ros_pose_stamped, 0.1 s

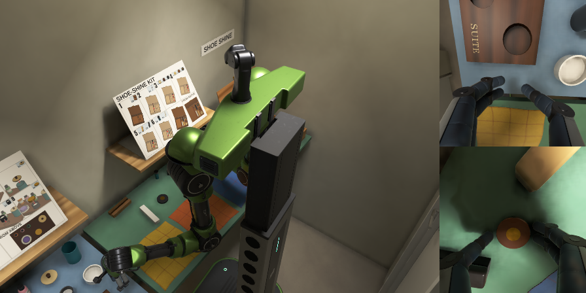R 465 -303 858, 4 -4 -100, -73 -68 -1, 65, tips 0 -42 145, 12 41 147, -12 41 146. L 276 476 941, 0 5 -100, 99 -12 -1, 27, tips 0 23 145, 12 -21 146, -12 -22 147. Base. Camera -427 843 2240, 41 -64 -66, -84 -54 0
right_pose: {position: {x: 0.4646, y: -0.3029, z: 0.8583}, orientation: {x: 0.916, y: -0.400, z: 0.026, w: 0.008}}
right_gripper: {position: 0.0654}
right_thumb: {thumb_x: 0.0000, thumb_y: -0.0415, thumb_z: 0.1455}
right_index: {index_x: 0.0115, index_y: 0.0411, index_z: 0.1466}
right_middle: {middle_x: -0.0115, middle_y: 0.0409, middle_z: 0.1463}
left_pose: {position: {x: 0.2763, y: 0.4764, z: 0.9408}, orientation: {x: -0.749, y: -0.662, z: -0.015, w: 0.018}}
left_gripper: {position: 0.0274}
left_thumb: {thumb_x: 0.0000, thumb_y: 0.0229, thumb_z: 0.1453}
left_index: {index_x: 0.0115, index_y: -0.0212, index_z: 0.1460}
left_middle: {middle_x: -0.0115, middle_y: -0.0219, middle_z: 0.1466}
base: {forward: 0.0000, left: 0.0000, turn_left: 0.000}

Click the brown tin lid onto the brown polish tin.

right_pose: {position: {x: 0.4642, y: -0.3035, z: 0.8560}, orientation: {x: 0.916, y: -0.400, z: 0.023, w: 0.010}}
right_gripper: {position: 0.0682}
right_thumb: {thumb_x: 0.0000, thumb_y: -0.0437, thumb_z: 0.1455}
right_index: {index_x: 0.0115, index_y: 0.0426, index_z: 0.1464}
right_middle: {middle_x: -0.0115, middle_y: 0.0420, middle_z: 0.1471}
left_pose: {position: {x: 0.2761, y: 0.4764, z: 0.9409}, orientation: {x: -0.749, y: -0.662, z: -0.015, w: 0.017}}
left_gripper: {position: 0.0273}
left_thumb: {thumb_x: 0.0000, thumb_y: 0.0225, thumb_z: 0.1452}
left_index: {index_x: 0.0115, index_y: -0.0213, index_z: 0.1460}
left_middle: {middle_x: -0.0115, middle_y: -0.0212, middle_z: 0.1465}
